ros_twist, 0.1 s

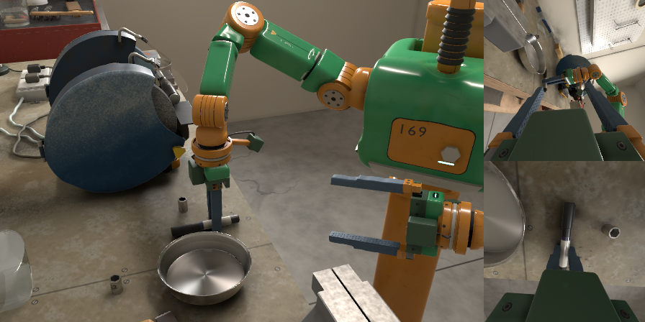R 307 -334 14, -1 -1 -100, -71 -70 2, 15. L 354 -94 148, 4 -99 -11, -16 -11 98, 80. Camera 911 26 544, -78 -39 -49, -45 89 0

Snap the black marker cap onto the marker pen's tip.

right_twist: {linear: {x: 0.001, y: -0.006, z: -0.003}, angular: {x: -0.02, y: -0.02, z: 0.00}}
right_gripper: {position: 0.030}
left_twist: {linear: {x: 0.000, y: 0.000, z: 0.000}, angular: {x: 0.00, y: 0.00, z: 0.00}}
left_gripper: {position: 0.080}
